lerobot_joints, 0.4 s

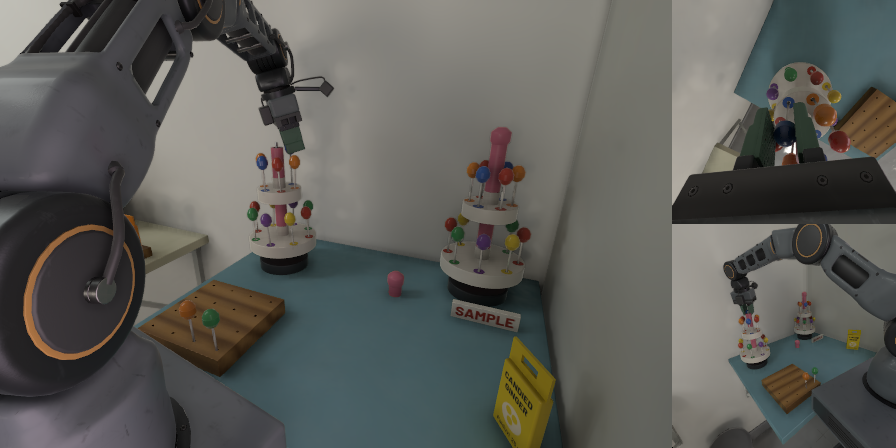R joints -27 42 58 -13 74 -108, 609 235 276, 20 -15 -97, -66 -75 -2, 22. Torso joints 513. Base. Camera 20 -264 385, 78 52 -36, 55 -84 -1
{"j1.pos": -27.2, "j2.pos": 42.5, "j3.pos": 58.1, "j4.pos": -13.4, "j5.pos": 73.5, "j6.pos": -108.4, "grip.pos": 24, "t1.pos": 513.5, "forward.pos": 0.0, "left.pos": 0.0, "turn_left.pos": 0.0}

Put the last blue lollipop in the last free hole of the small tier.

{"j1.pos": -27.1, "j2.pos": 42.8, "j3.pos": 59.3, "j4.pos": -13.5, "j5.pos": 72.1, "j6.pos": -108.1, "grip.pos": 17, "t1.pos": 513.5, "forward.pos": 0.0, "left.pos": 0.0, "turn_left.pos": 0.0}
